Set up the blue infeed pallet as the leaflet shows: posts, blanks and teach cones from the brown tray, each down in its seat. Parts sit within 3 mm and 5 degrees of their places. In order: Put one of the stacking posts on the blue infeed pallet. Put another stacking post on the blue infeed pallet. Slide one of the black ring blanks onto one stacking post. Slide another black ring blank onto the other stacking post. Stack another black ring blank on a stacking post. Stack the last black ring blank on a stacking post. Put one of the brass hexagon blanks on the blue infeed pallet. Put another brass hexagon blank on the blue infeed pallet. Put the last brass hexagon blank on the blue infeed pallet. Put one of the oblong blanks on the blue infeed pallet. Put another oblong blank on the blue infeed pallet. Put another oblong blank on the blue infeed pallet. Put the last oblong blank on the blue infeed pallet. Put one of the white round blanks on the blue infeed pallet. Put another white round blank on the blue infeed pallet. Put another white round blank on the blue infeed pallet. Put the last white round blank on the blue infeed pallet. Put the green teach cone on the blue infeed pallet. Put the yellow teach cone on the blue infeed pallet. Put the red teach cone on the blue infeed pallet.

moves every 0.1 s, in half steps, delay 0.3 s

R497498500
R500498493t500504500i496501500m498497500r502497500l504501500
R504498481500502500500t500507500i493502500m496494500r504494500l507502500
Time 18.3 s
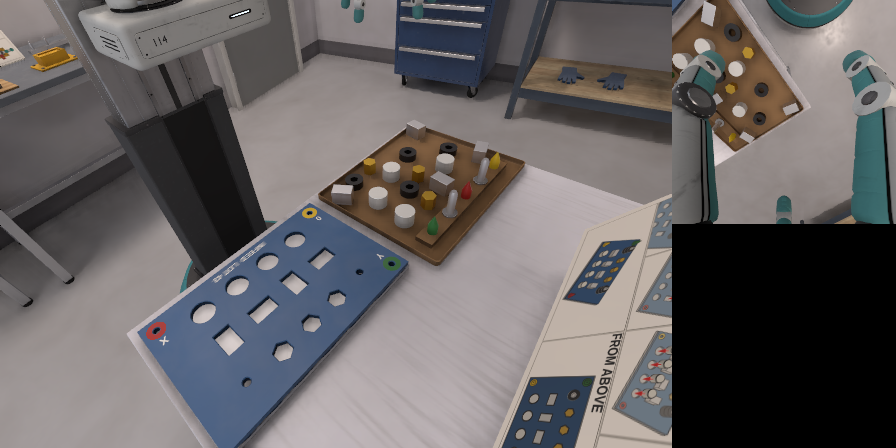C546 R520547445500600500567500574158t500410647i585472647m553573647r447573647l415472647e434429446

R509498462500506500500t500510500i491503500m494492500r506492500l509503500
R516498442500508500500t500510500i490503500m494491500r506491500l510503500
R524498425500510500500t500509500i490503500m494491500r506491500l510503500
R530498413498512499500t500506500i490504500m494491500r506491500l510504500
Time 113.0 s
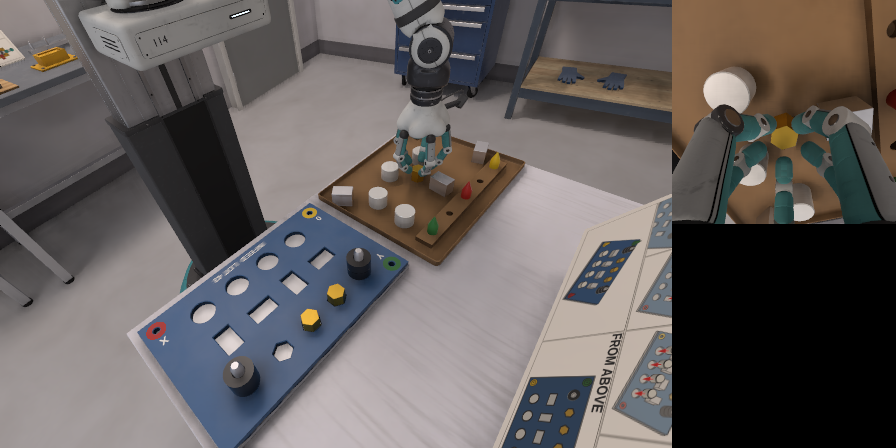C546 R534619408500600500457500410035t500474646i525492646m515521647r485521647l475492647e478472425

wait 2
Rt500503500i497501500m498497500r502497500l503501500
Rt500504500i496501500m497496500r503496500l505502500
Rt500504500m497496500r503496500
Rt500504500i496501500m497495500r503496500l505502500
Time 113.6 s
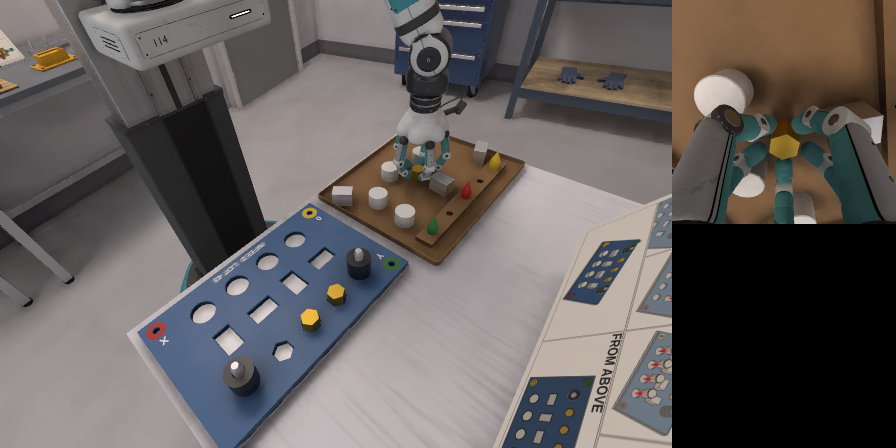C546 R535621408500600500457500410035t500475646i524492646m515521647r485521647l475492647e479474424

Rt500504500i496501500m497495500r503496500l501500500
Rt500499500i496501500m500499499r500499499
Rt500504498i495502497m496494496r504494496l507502496
Rt500513493i483506490m488484489r512484489l520507489
Rt500519489i477508484m484478483r516478484l527509483
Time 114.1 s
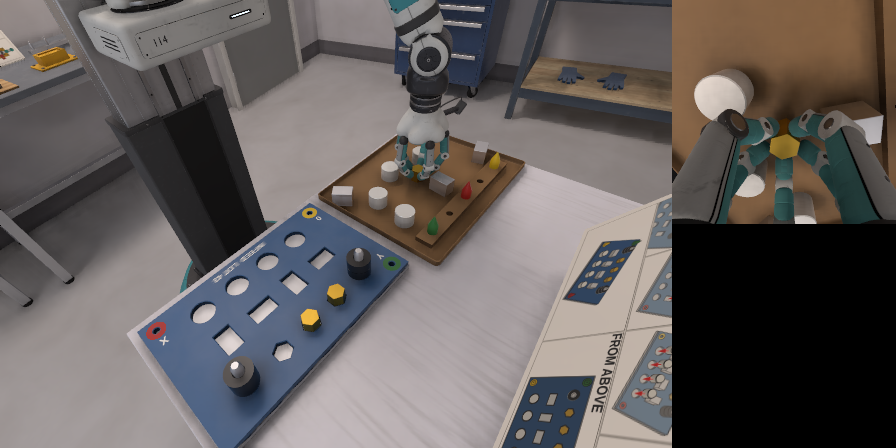C546 R535621408500600500457500410026t500479647i520493647m512517648r488517647l479493647e479474424

Rt500518490m485479484r515479485
R497490500i478507486m485480485
R497476498r513480486
R492456491500498500500
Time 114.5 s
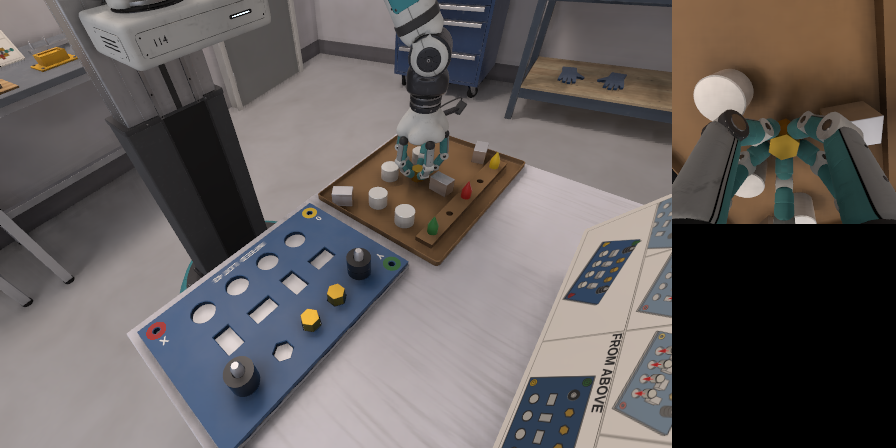C546 R535622408500600500457500410022t500480646i518494646m511515646r489516646l481493646e479474424

R483436480500494500500
R473430460500488500500t500519489i475508484m483478482r515477483l528510482
R458438439500482500500t500521487i473509481m481475479r517474480l531511479
R448450423500480500500t500524485i470510478m480473476r518472477l533511475
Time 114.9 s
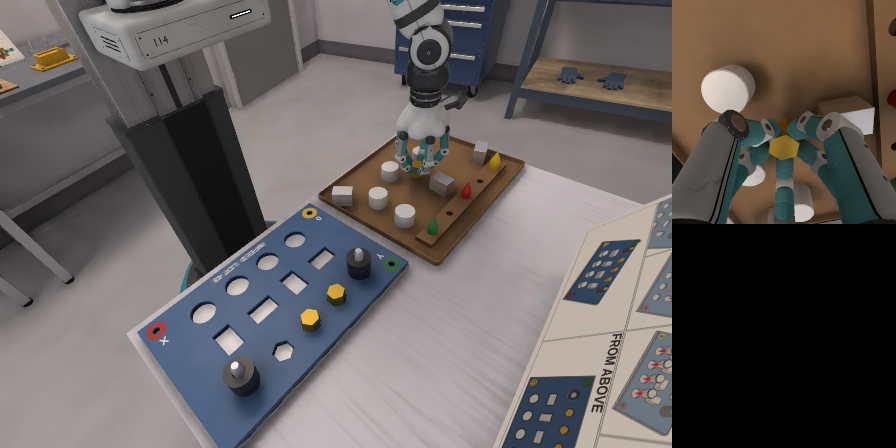C546 R534618408500600500457500410022t500480646i518494645m511515646r489516646l481494646e477471424

R441462416500476500500
R439472414500474500500
R440478413500476500500t500523485
R440484410499476502500
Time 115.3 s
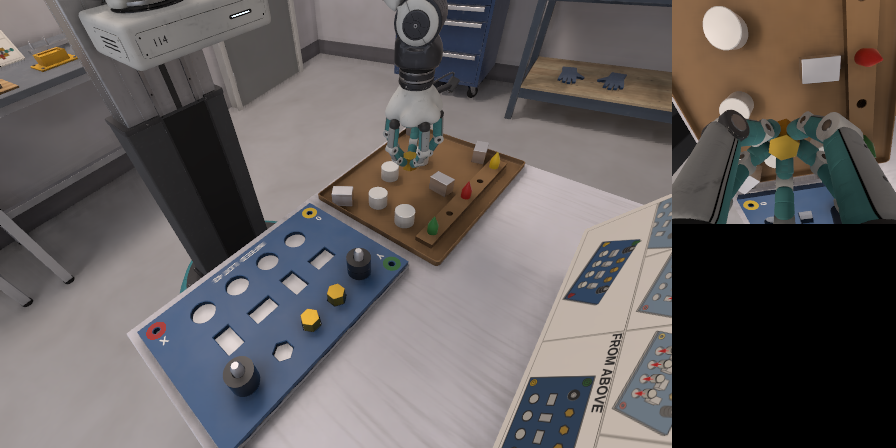C546 R527605397500600500467500406022t500481646i518494645m511515646r489516646l481494646e468460419

R437490410499474502500
R439492412500474500500
R439492412500474500500
R437494410499474502500
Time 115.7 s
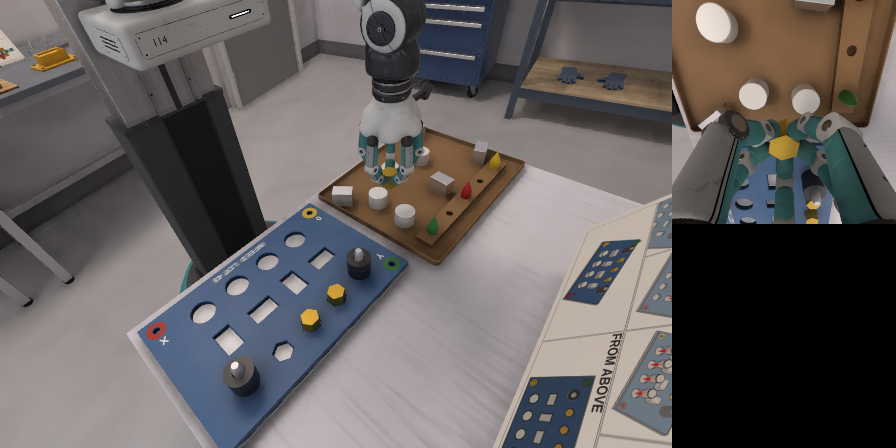C546 R513599375500600500488500401021t500481646i518494645m511515646r489516646l481493646e459456409

R437496410499474502500
R439498412500474500500
R439500412500476500500
R439500412497476500500i470509478m480474477r517471477l533512475
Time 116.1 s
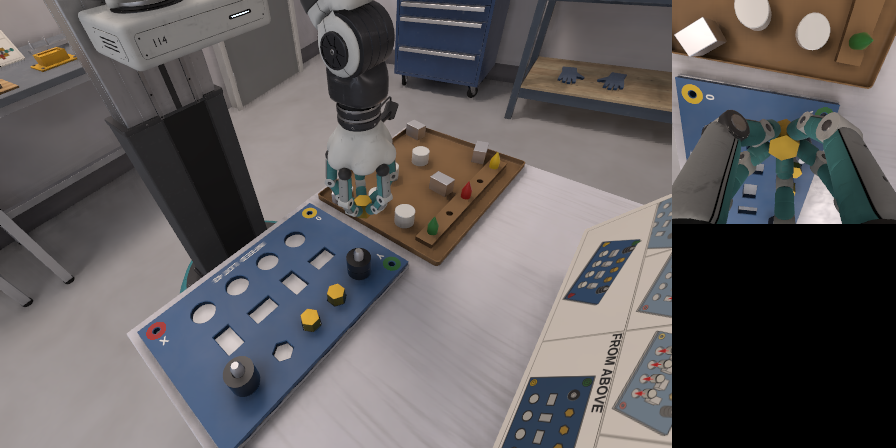C546 R499598355500600500509500400021t500481646i517494645m511515646r489516646l481494646e452456399

R439500412497474500500
R439504412500474500500
R440508410500474500500
R441518416499476502500
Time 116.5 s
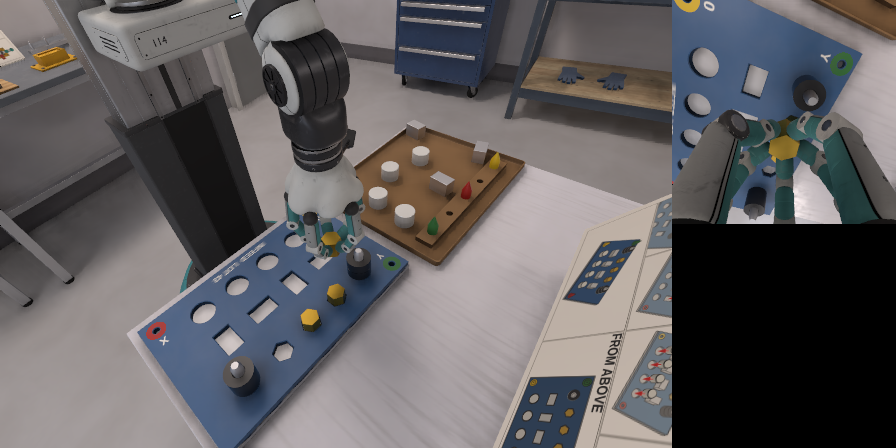C546 R486598335500600500528500404021t500481646i517494645m511515646r489516646l481494646e445459389

R446528422499478502500
R459538442498482499500
R477550468498490499500
R490550487
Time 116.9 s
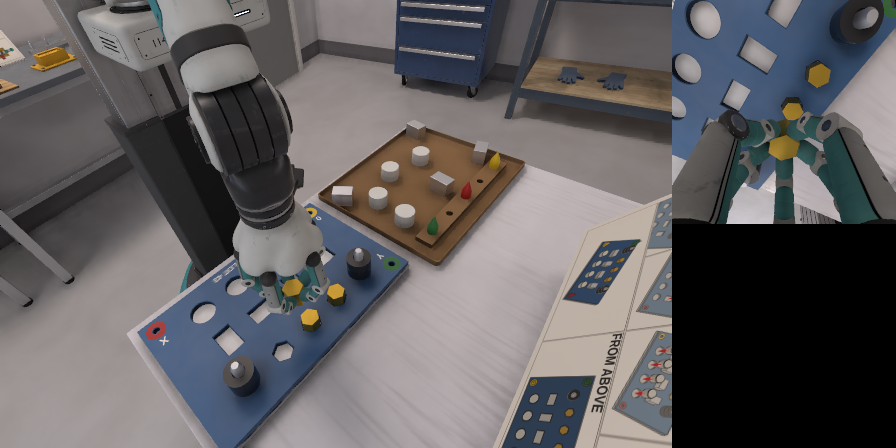C546 R475600317500600501544500410021t500481646i517494645m511515646r489516646l481494646e438467379

R497540498
R499522502
hold
R499498502
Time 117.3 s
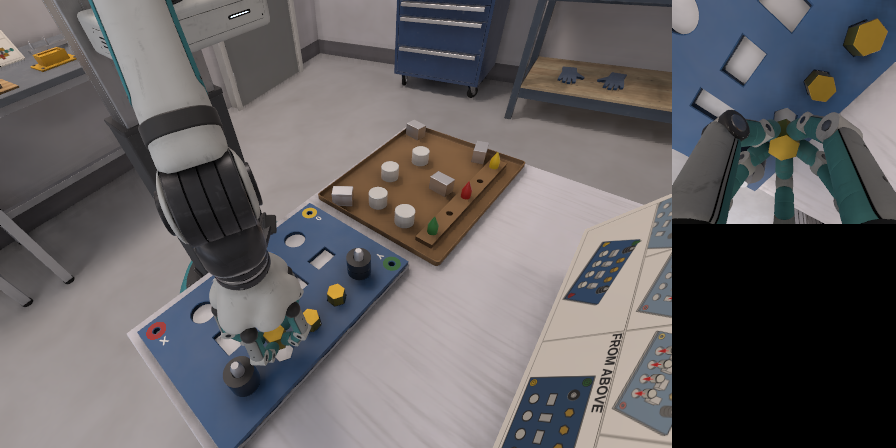C546 R467612306500600501554501416021t500481646i517494645m511515646r489516646l481494646e436478372

Rm480474477r516471476l534512474
hold
hold
R500496503
hold
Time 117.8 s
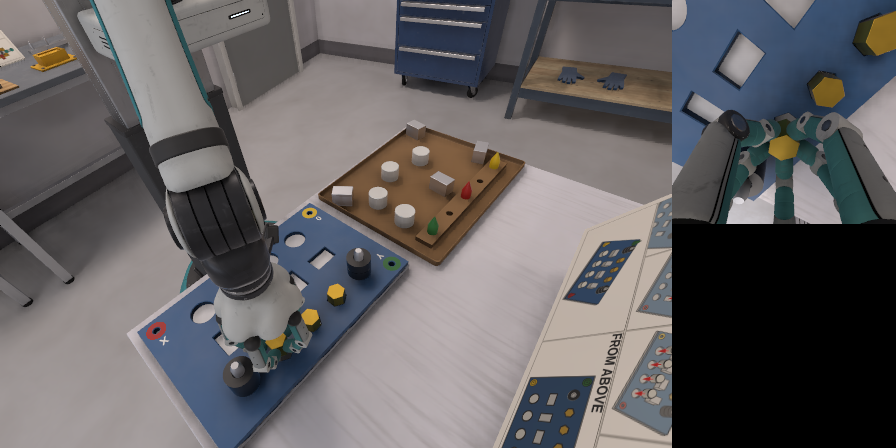C546 R467615306500600500554500416021t500481646i517494645m511515646r489515646l481494646e436480371

R500496503
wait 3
R499502502500498500500
R500508500500496500500i471508479
R500508500500496500500
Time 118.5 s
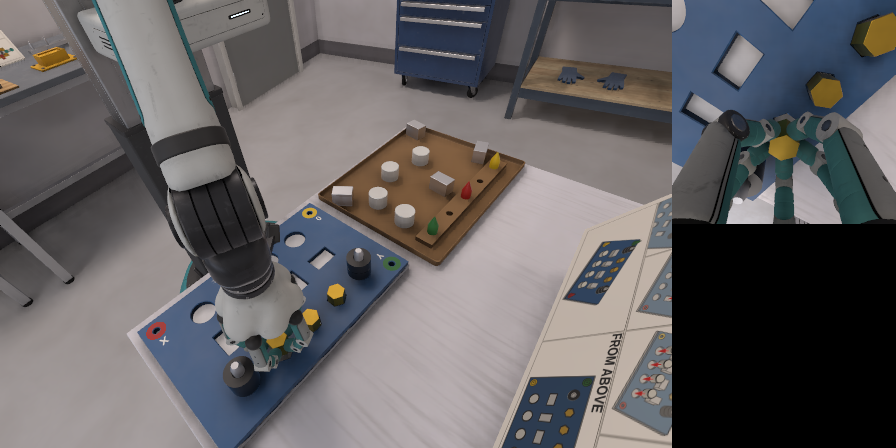C546 R467615306500600500554500416021t500481646i517494645m510515646r489515646l481494646e436480371

R500506500
R499508502
R499508502
R499510502
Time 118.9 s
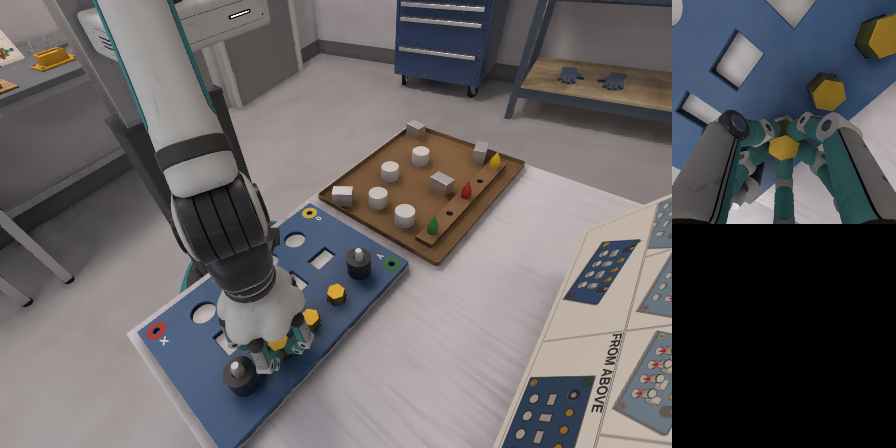C546 R468617306500600500556500417021t500481646i517494645m511515646r489515646l481494646e437481371

R499510502
R499506502
Rm480475478r516470476l533513474
hold
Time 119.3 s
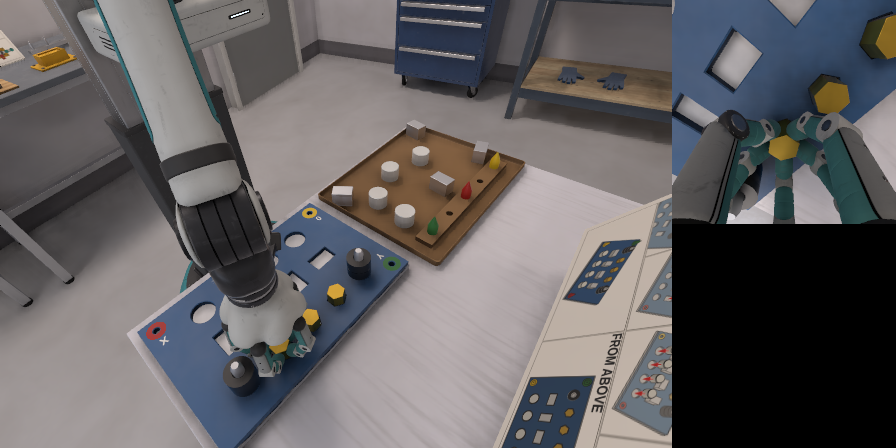C546 R468619306500600500556500417021t500481646i517494645m511515646r489515646l481494646e437483370

hold
R499500502t500513493i484504491m489486491r509483490l519507489
Rt500499500i499500500m500499500r501500500l501500500
Ri501500500m500501500r500501500l499500500
hold
Rt500500499i500500499m500500499r499500499l500500499
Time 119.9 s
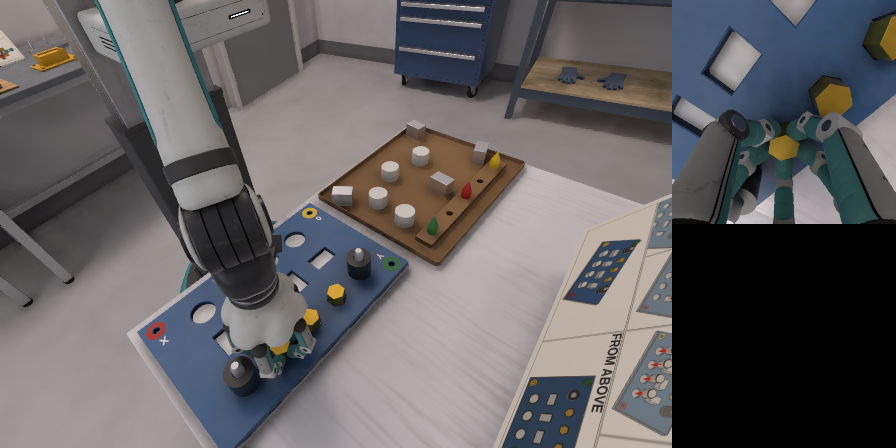C546 R468620306500600500556500417022t500481646i517494645m511515646r489515646l481494646e437484370

Ri500500499m500501499r499500499l500500499
Rt500497499i502499499m501502499r498502499l498499499
Rt500497500i502499500m502502500r498502500
Ri503499500l498499500
R499498502t500500501m502502501
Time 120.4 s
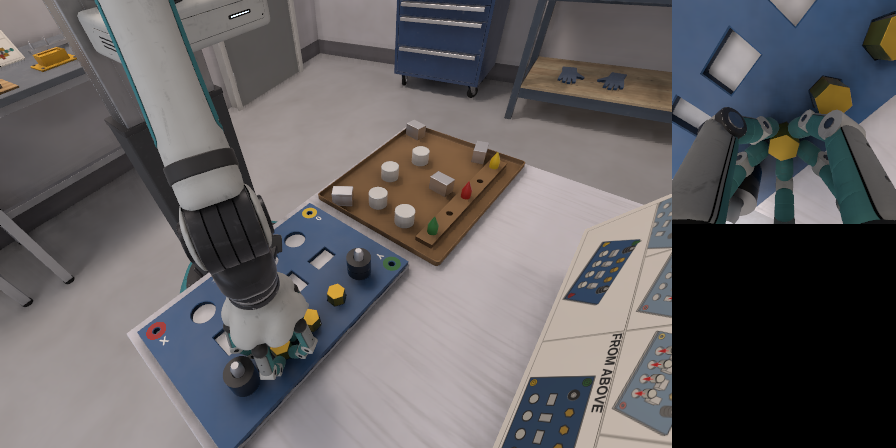C546 R468620306500600500556500417027t500478646i520493645m512517646r488518646l478493646e437484370

R499492502t500500501i502500501r499501501
R499480502m501502500
R501466508500502500500i501500501
R504456518500504500500t500499500
R510456537500508500500i501500500
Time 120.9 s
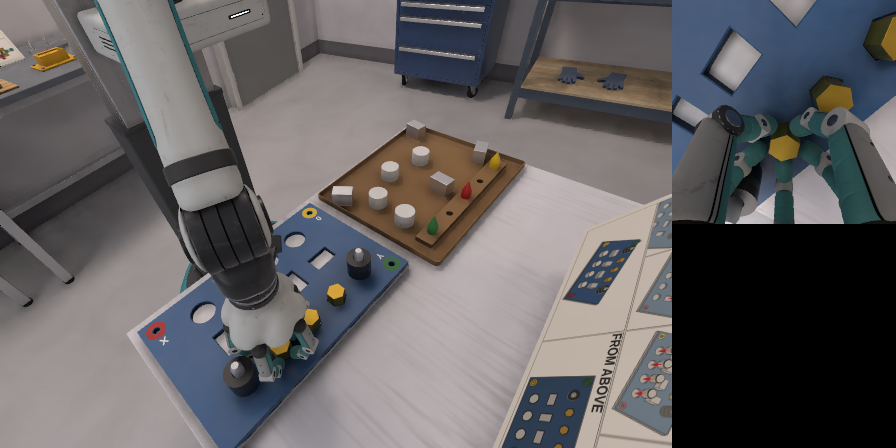C546 R468620306500600500556500417031t500476646i522492645m514519646r486519646l476492646e437484370

R516466565500516500500
R522476587500520500500
R525484596500522500500
R527490598500524500500
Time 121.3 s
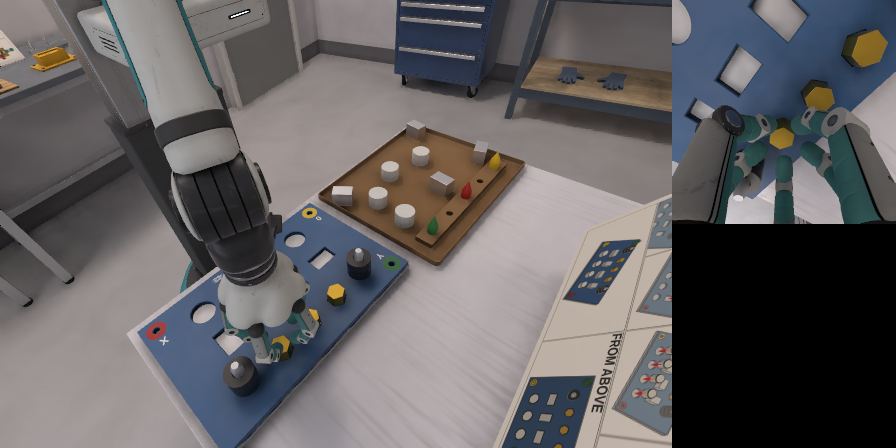C546 R469612310500600500553500415034t500475646i524492646m515520646r486520647l476492646e437475374

R527494598500524500500
R524496598502522501500
R524498598503522500500
R524500598501524498500
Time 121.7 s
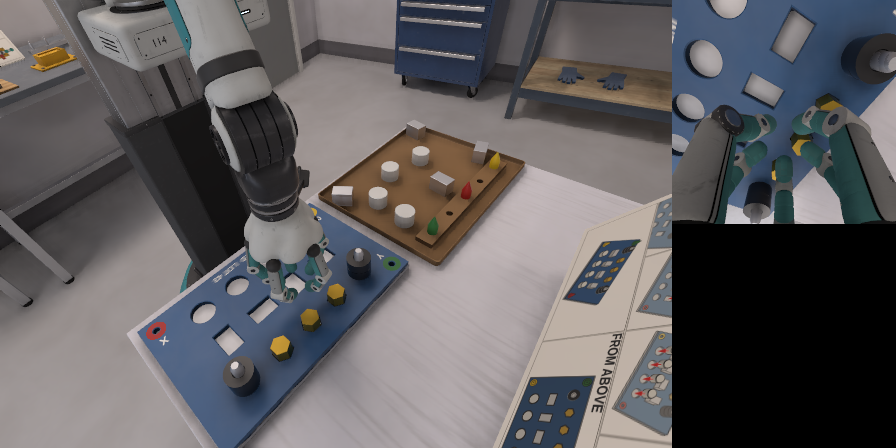C546 R474608330500600499537499407034t500475646i524492646m515520646r486520647l476492646e441464383

R524498598500524500500
R527498598500524500500
R525500596501524498500
R525502596501522498500
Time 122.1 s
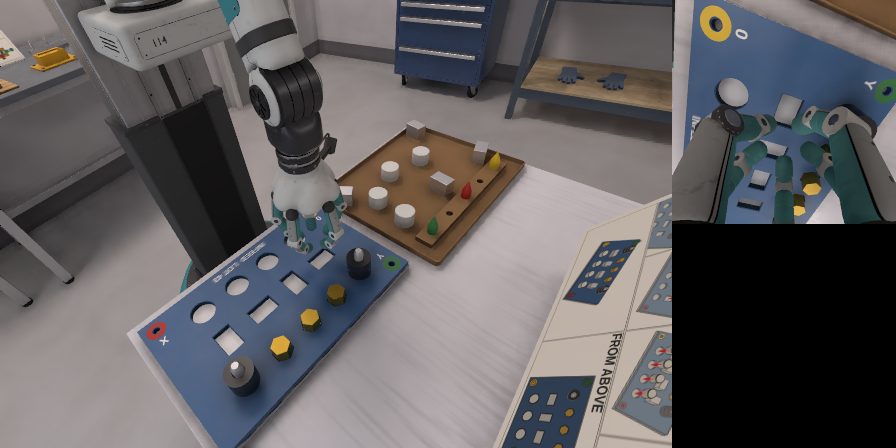C546 R479608349500600500522500403034t500475646i524492646m515520646r486520647l476492646e447458392

R524504598503522500500
R523508590503522500500
R518514576501518498500
R511520556500514500500
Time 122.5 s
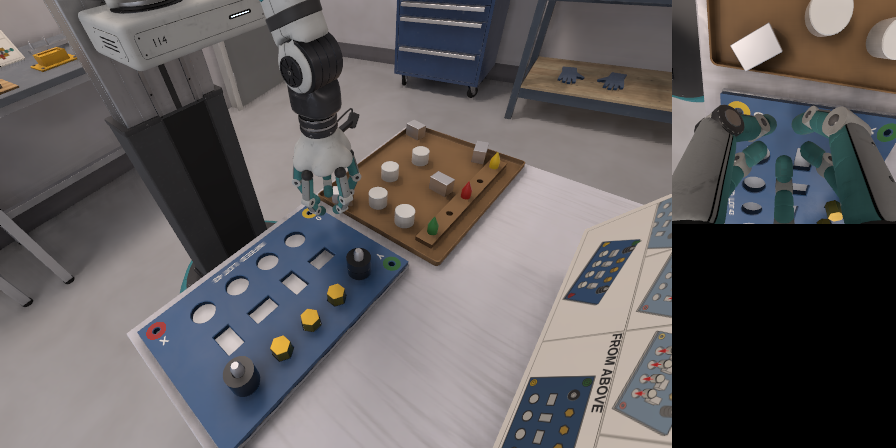C546 R486608374500600499502499400034t500475646i524492646m515520646r486520647l476492646e453454403

R506524529
R502518511501502498500
hold
hold
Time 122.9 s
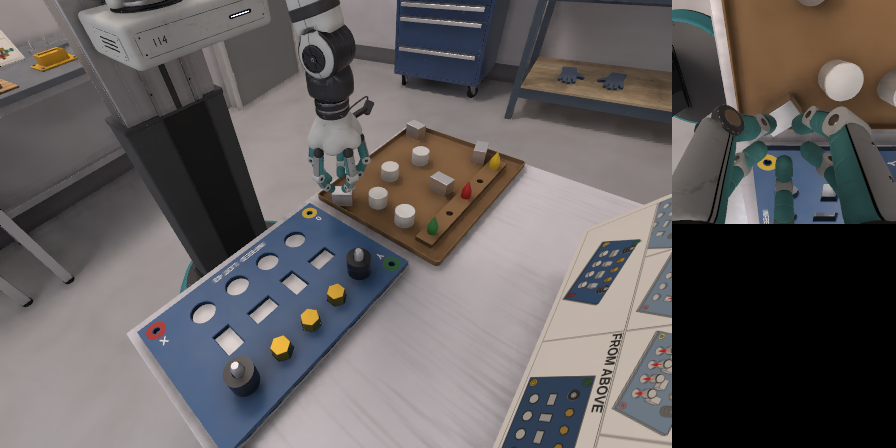C546 R491612391500600499488499401034t500475646i524492646m515520646r486520647l476492646e459454411

R497498500
hold
hold
hold
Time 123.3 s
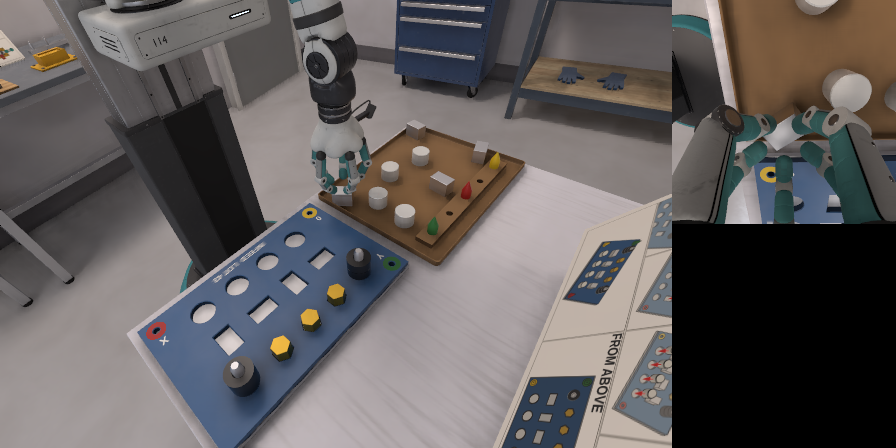C546 R491614392500600500487500401034t500475646i524492646m515520646r486520647l476492646e461456411

R497500498
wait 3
Rt500496500i504498500m503504500r497504500l496499500
Rt500492500i507497500m505506500r495507500l493498500
Rl493498500
Rr497504500
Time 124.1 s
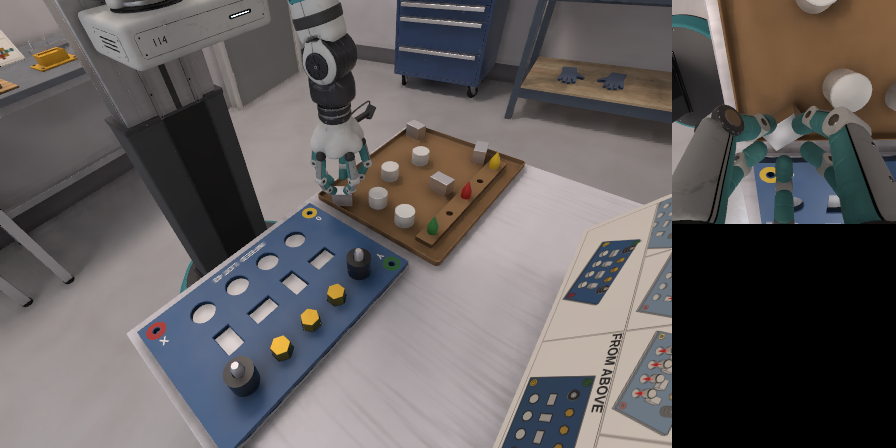C546 R491615392500600500487500401034t500475646i524492646m515520646r486520647l476492646e461456410

hold
hold
R498504499
R498518499
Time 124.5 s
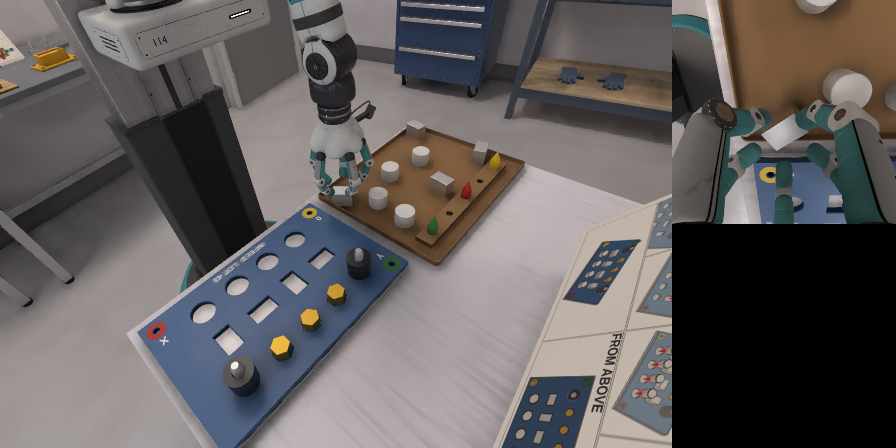C546 R491615392500600500487500401049t500467646i531490646m519526646r481526647l470490646e461456410

R498528499
R498530499
R497522500500502500500
hold
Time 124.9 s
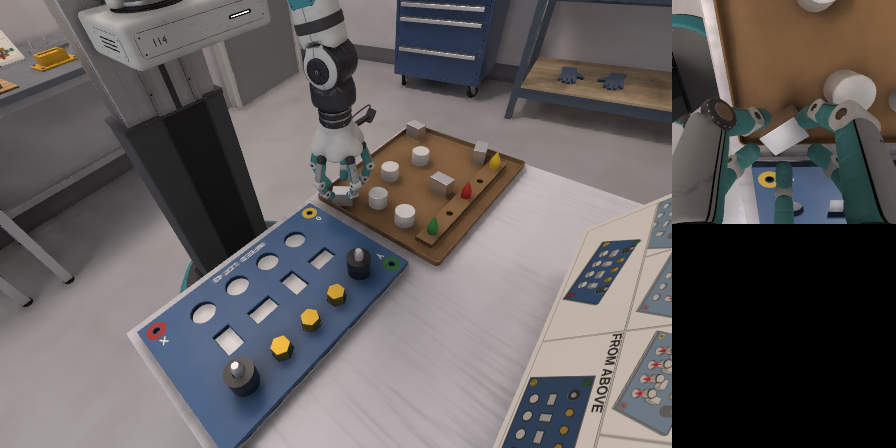C546 R491618392500600500487500401050t500467646i531490646m519526646r481527647l469490646e462458410

hold
hold
Rt500503500i498501500m498498500r502497500l502501500
Rt500504500i496501500m497497500r503496500l504502500
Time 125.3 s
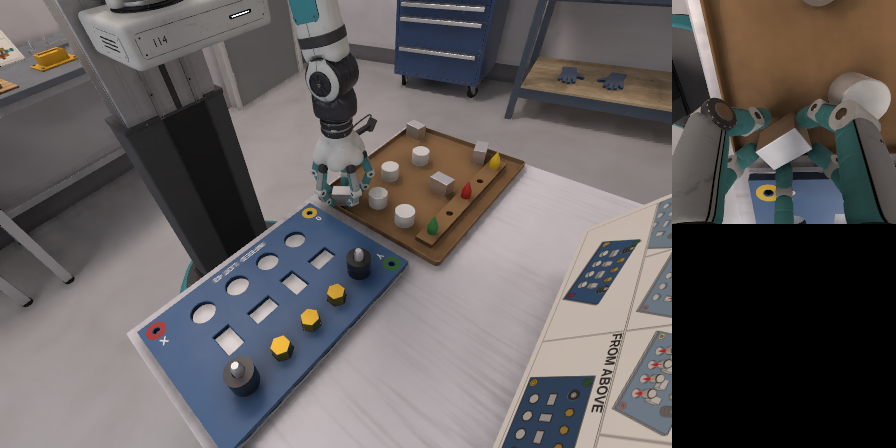C546 R491622392500600500486500401050t500467646i531490646m519526646r481527647l469490646e464462408

Rt500504500r503496500
Rt500504500i496501500m498497500r503496500l504501500
Rt500504500i501500500m498497500r503496500l499500500
Rt500504500m498497500r503496500
Rt500504500m498497500r503495500
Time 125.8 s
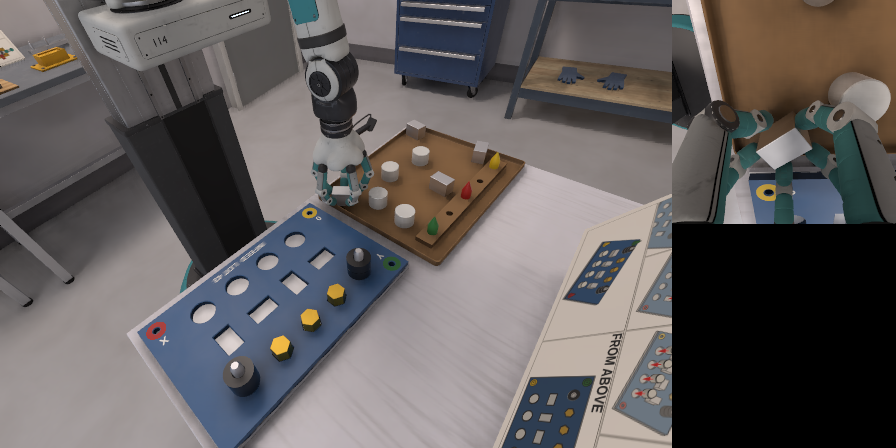C546 R491621392500600500486500401043t500470646i529490646m517524646r483524647l471491646e464462408

Rt500504500m498497500r500500499
Rt500504500m498497500
Rt500504500m498497500
Rt500501500i499500500m500499500r500499500l501500500
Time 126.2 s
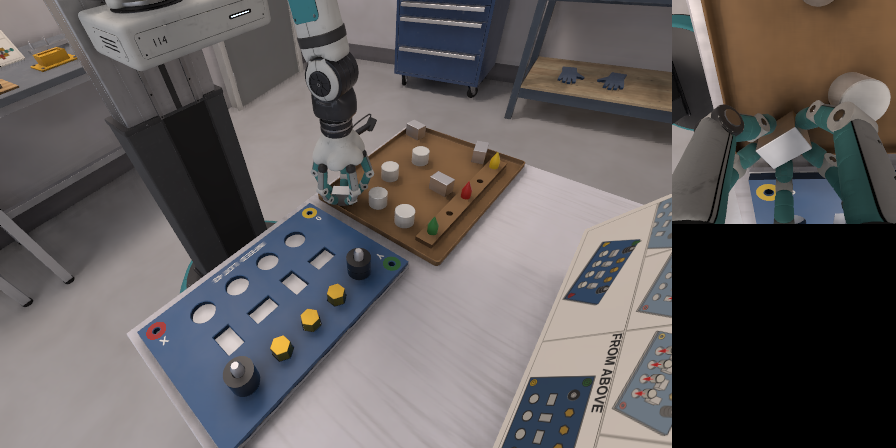C546 R491621392500600500486500401034t500475646i530490647m515521646r486520647l470491647e464462408

Rt500509495i486504494m492489493r509488494l514504494
Rt500518489i474508486m485479484r516478485l526508486
Rt500524485i467511480m480472477r520473478l533510480
R498492499m484474480r516475480l531509481
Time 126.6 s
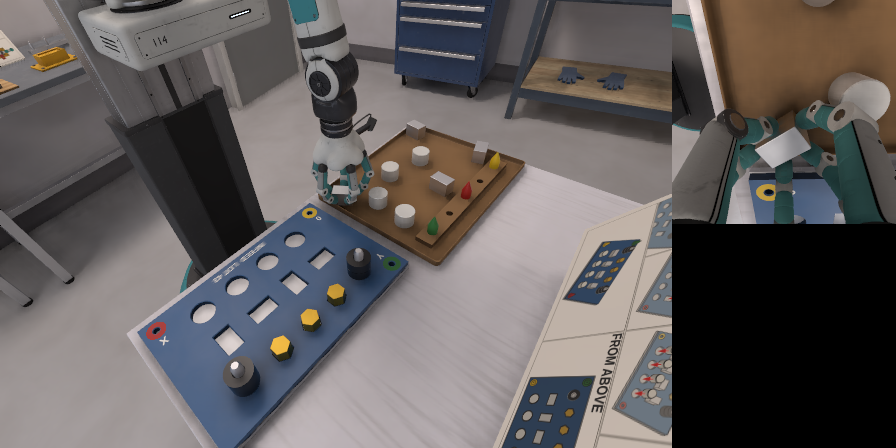C546 R491621392500600500486500401031t500478647i530490646m514519647r485520646l470491646e464462408

R498480499i469510481m488475482r513475482
R492466487500504500500t500523485m490475483r510475483
R482458467500510500500m491475483
R474462445500518500500
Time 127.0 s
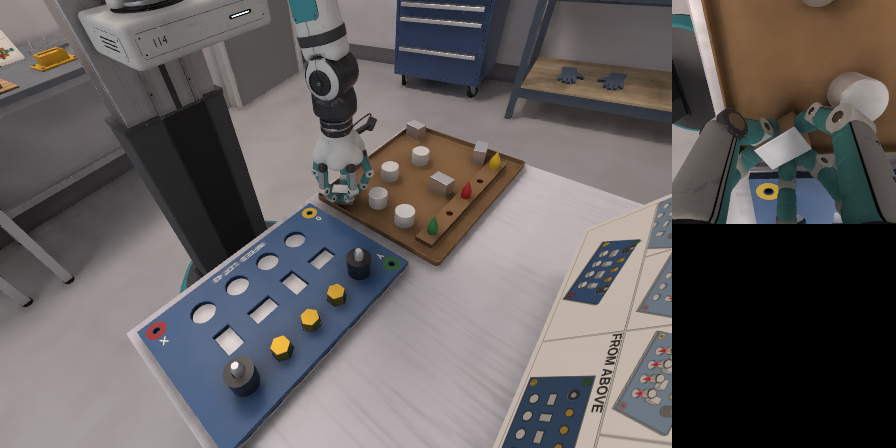C546 R491620392500600500486500401022t500479646i527491645m508517644r492517644l473492645e464461408

R465472424500524500500m492474483r509474483
R460482410500528500500
R460488407500530500500
R460494407500530500500m493473483r507474483
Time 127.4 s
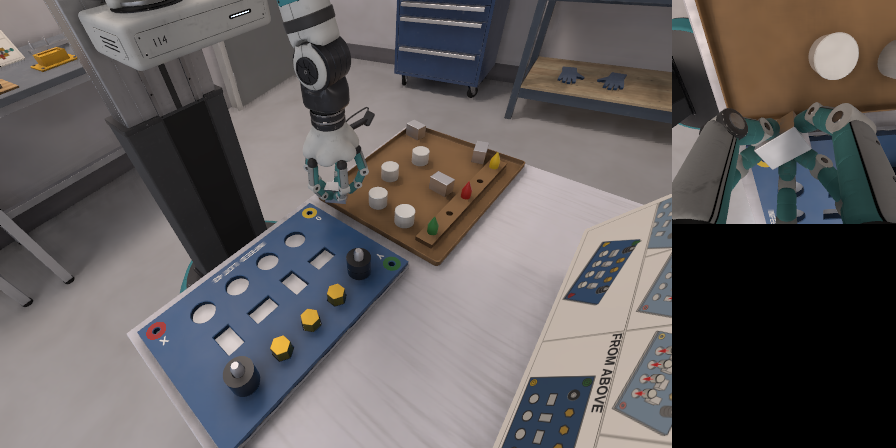C546 R487613383500600500476500403022t500479646i527491645m508517644r492517644l473492645e458456406

R461496406500530500500
R460498407499530502500m494473483r506473483
R458500409497530500500
R462502414498528499500i469510480m495473483l531509480
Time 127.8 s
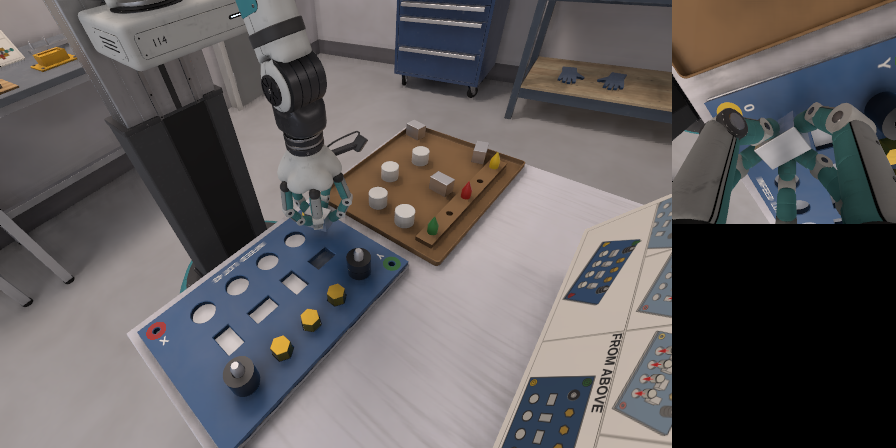C546 R479611362500600501455501411022t500479646i527491645m508517644r492517644l473492645e449456396

R467508428500524500500m496473484r505473483
R477512450499516502500
R488518476497508500500
R496516492m497473484r504473484
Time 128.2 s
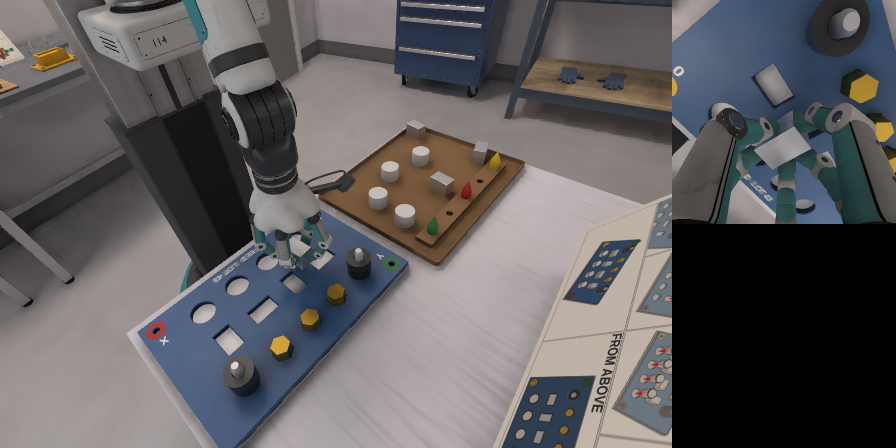C546 R471612342500600501436501423022t500479646i527491645m508517644r492516644l474492645e442461386

hold
R500498500500500500500i468511480m498473485r503473484
R499496502
Rm499472485r502473485
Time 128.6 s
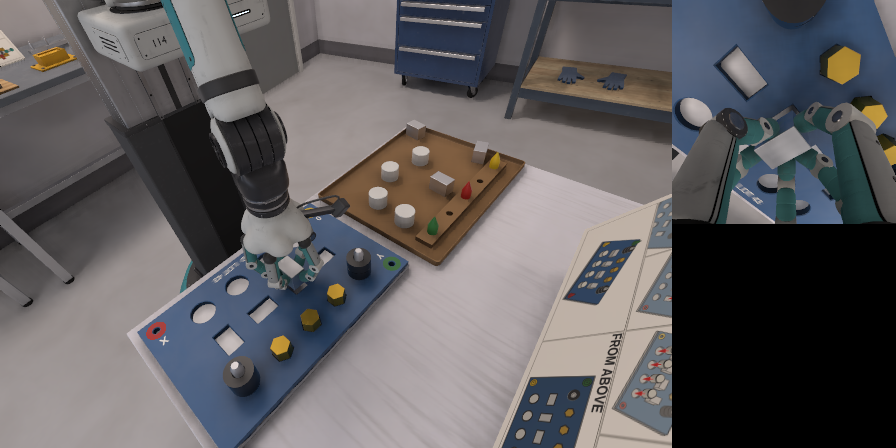C546 R468616337500600500432500427022t500479646i527491645m508516644r492516644l474492645e441465382

hold
R499498502
R500502500500498500500i468512479m500472485r501473485
R500506500500496500500
R500508500
R499508502t500524484m502472485r500472485l531510480
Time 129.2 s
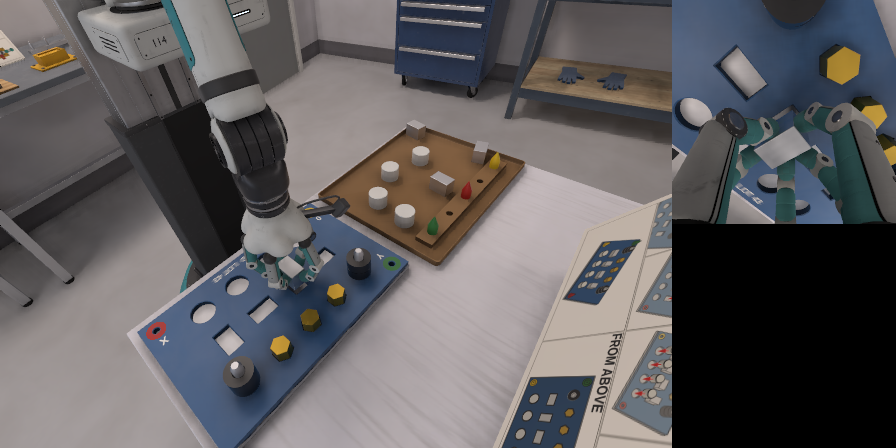C546 R468615337500600500432500427022t500479646i527491645m509516644r491516644l474492645e441465382

R499508502
R499508502
R499510502r499472485l532510479
R497510500
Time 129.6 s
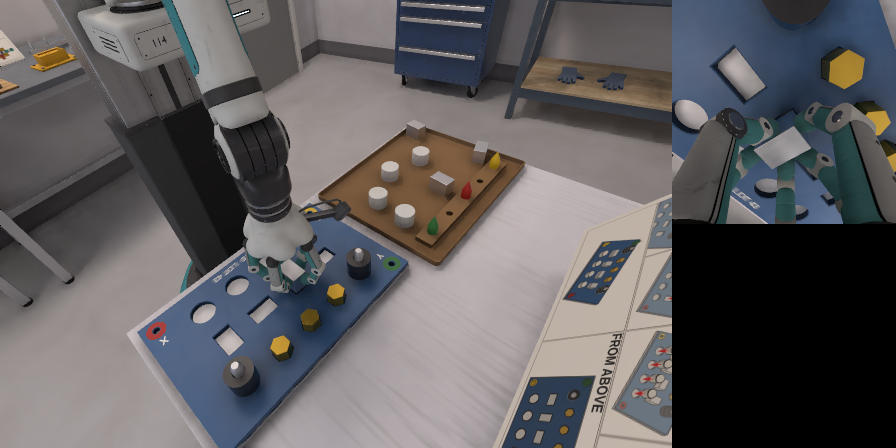C546 R469618337500600500433500426022t500479646i527491645m509516644r491516644l474491645e441467381

R497506500
R499500502
hold
hold
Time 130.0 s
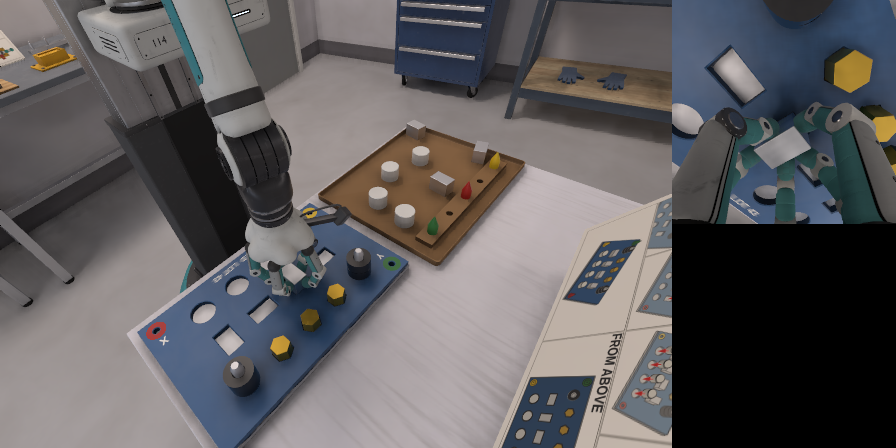C546 R469620337500600500433500426023t500479645i527491645m509516644r491516644l474491645e442469380

R499500502t500519489i475509486m499479490r501478489l525508486
Rt500507496i491503496m499493497r501493497l509503496
Rt500499500i500500501m501500500r499500500l500500501
Ri501500500m501500500r499500500l499500500
Rt500499500m501500500r499500500
Ri500500499l500500499
Rt500497500i502499500m503502500r497502500l498499500
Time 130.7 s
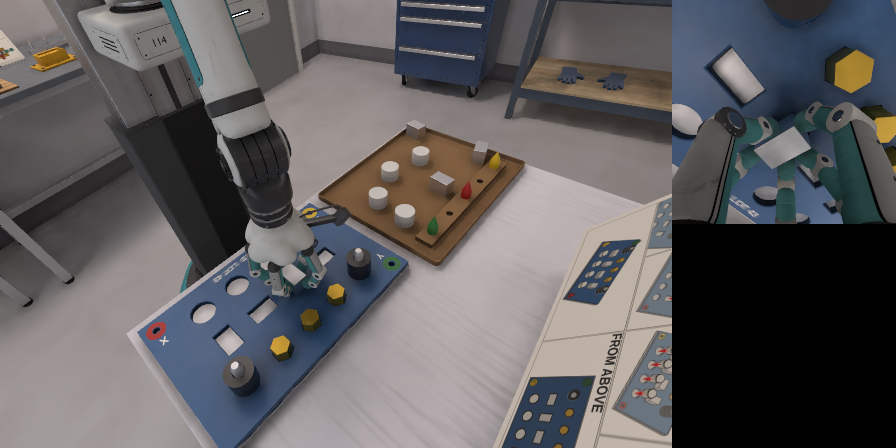C546 R469620337500600500433500426025t500477646i528491646m509517644r491517644l472491645e442469380

Rt500492500i506498500m508507500r492507500l494497500
Rt500491500i508497500m511509501r490509501l492497500
Ri505498501l495498501
R497496500t500497501i502499501m504504502r496504502l499500501
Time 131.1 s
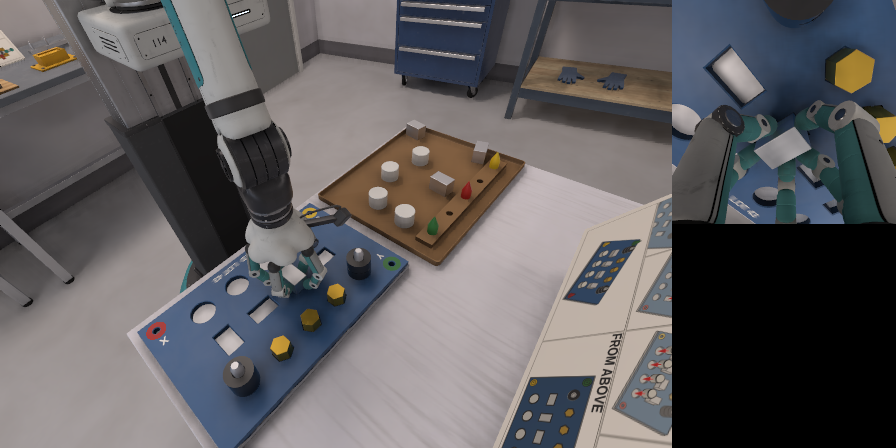C546 R469620337500600500433500426029t500475646i530490646m510519645r489519645l470491646e442469380

R498484499i499501501
R500470500i497501500l503501500
R501460506i497501500
R503456512i497501500l503501500
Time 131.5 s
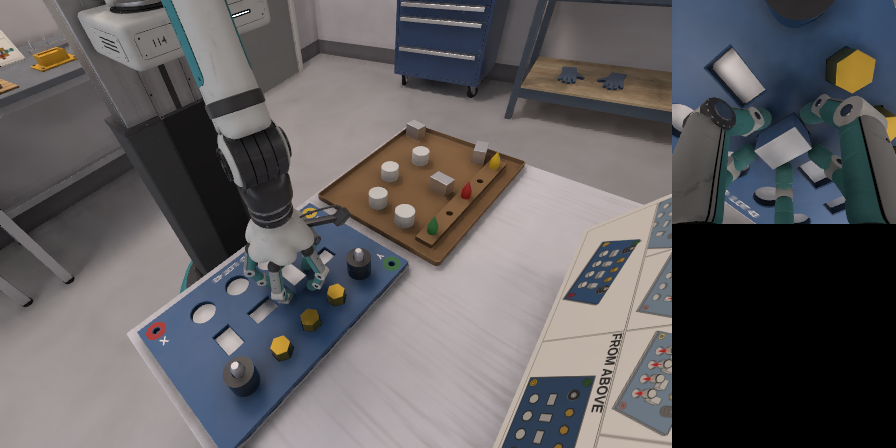C546 R469620337500600500433500426050t500467646i536488646m520527646r481527646l465488646e442469380

R516464529500502500500i497501500
R530478553
R543490572500504500500
R551496586500504500500
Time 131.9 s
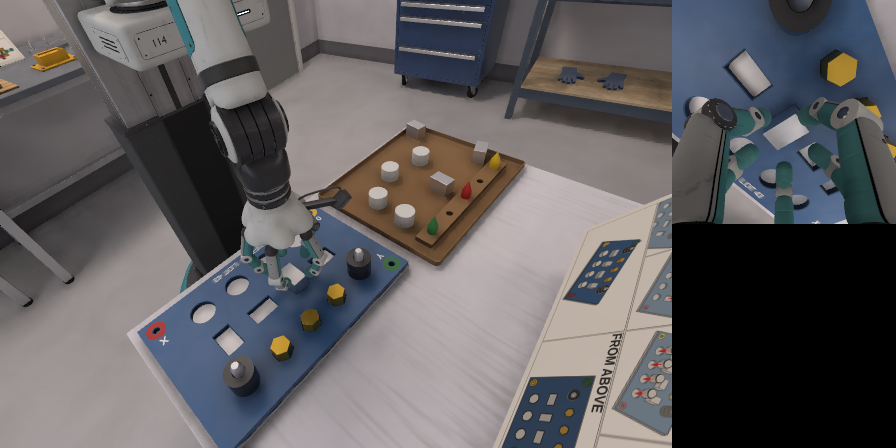C546 R470612338500600500433500426050t500467647i533489647m519527647r481527647l468490646e441463383

R554498591500504500500
R554498591501506498500
R553498592501506498500
R553498590
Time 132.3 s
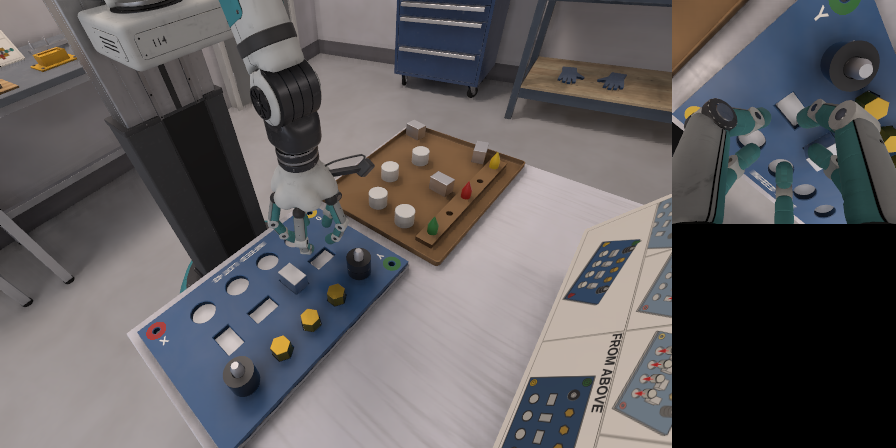C546 R480610355500600500431499428050t500467647i531490646m519527647r481527647l469490646e446458392

R553498590500504500500
R553498590501506498500
R554498591501504498500
R553498590501504498500
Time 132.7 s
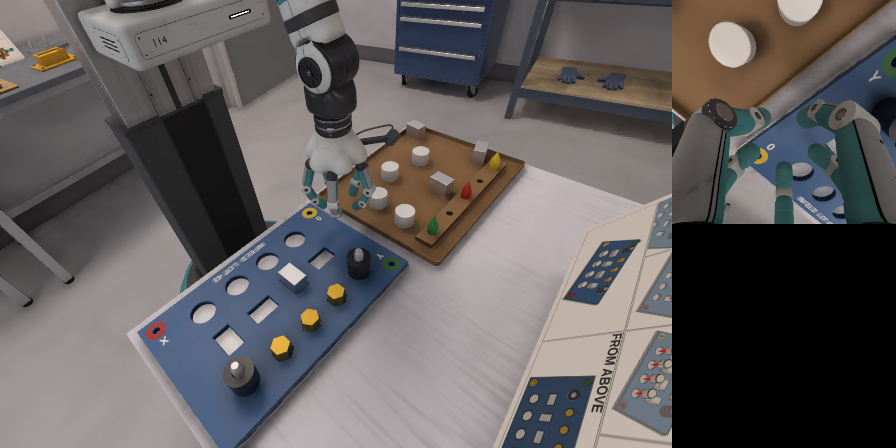C546 R491610373500600499428499430050t500467647i531490646m519527647r481527647l469490646e455456403

R553498590501506498500
R553498590
R553498590503504500500
R553498590503506500500
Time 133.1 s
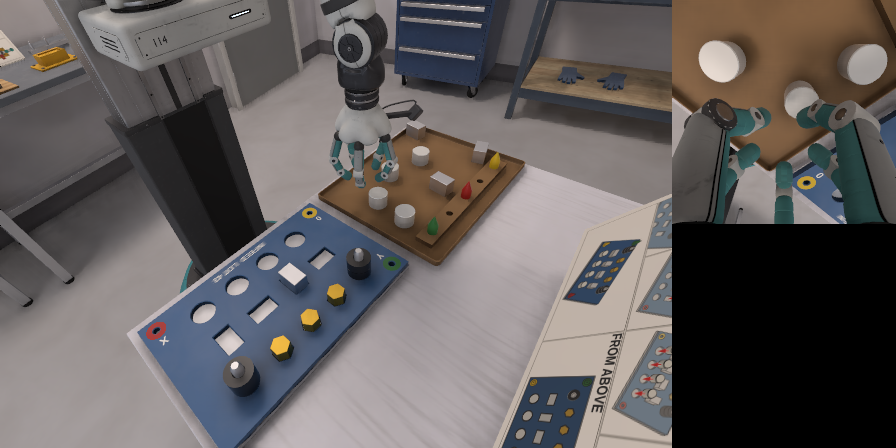C546 R505610396500600499425499433050t500467647i531490646m519527647r481527647l469490646e463456415

R553498590
R553498590500504500500
R553498590500506500500
R554498591501506498500
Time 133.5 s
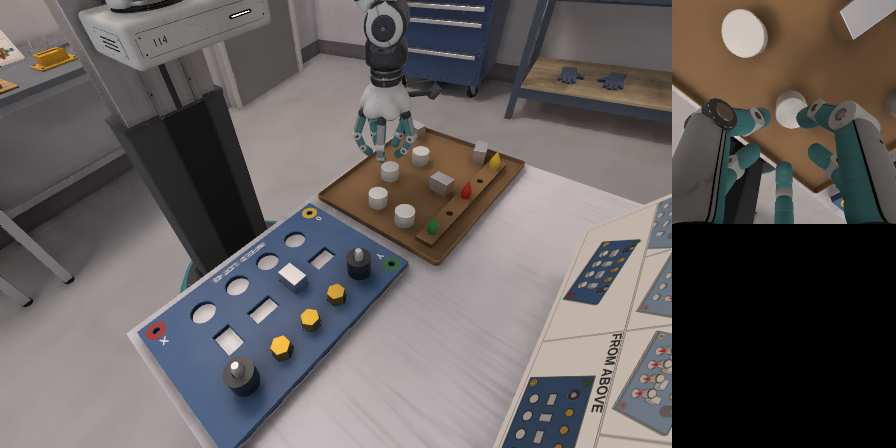C546 R517610416500600500423500436050t500467647i531490646m519527647r481527647l469490646e469457427

R553500590501504498500
R552502587501504498500
R546506579501504498500
R538510566
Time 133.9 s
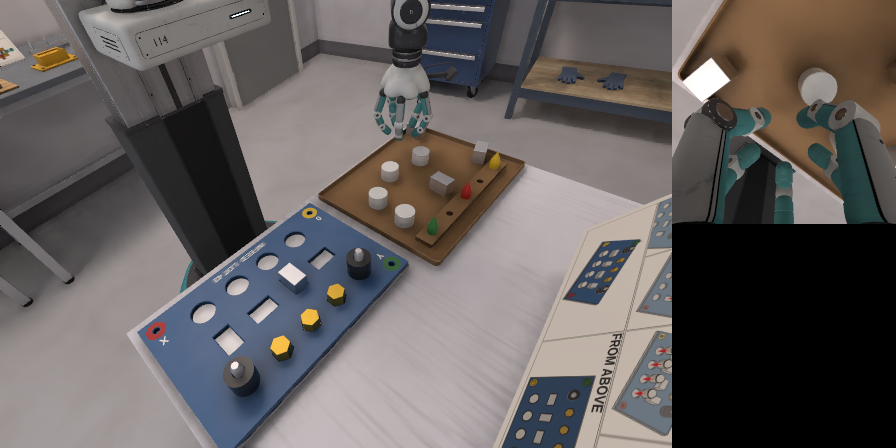C546 R530610437500600499420499439050t500467647i531490646m519527647r481527647l469490646e474461440

R525516544501502498500
R512520521
hold
R497502500
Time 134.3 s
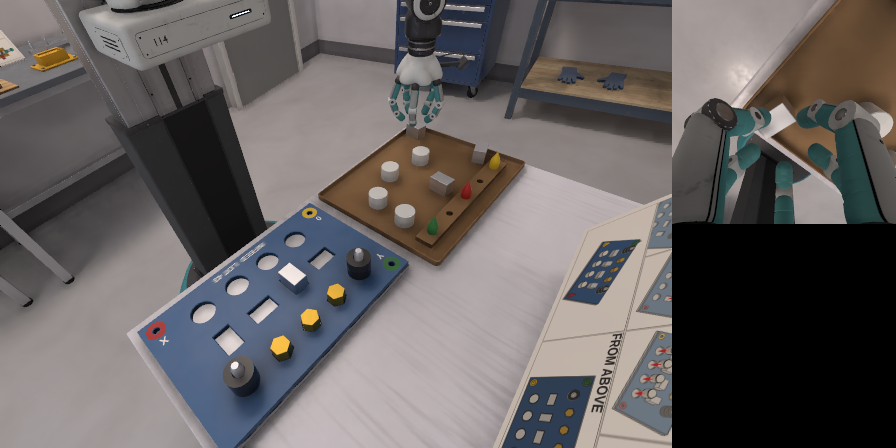C546 R540612453500600499419499441050t500467647i531490646m519527647r481527647l469490646e478467450

hold
hold
R498510499
R498524499
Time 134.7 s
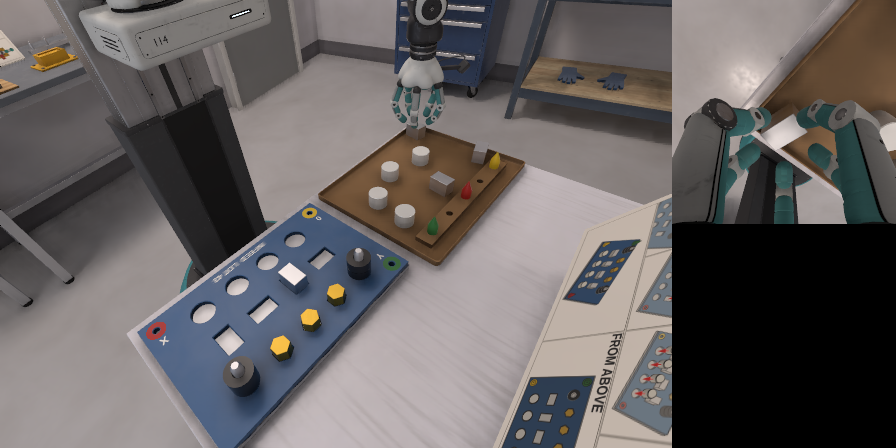C546 R541615455500600500419500442050t500467647i531490646m519527647r481527647l469490646e480470451

R497530500
R497528500
R497516500
hold
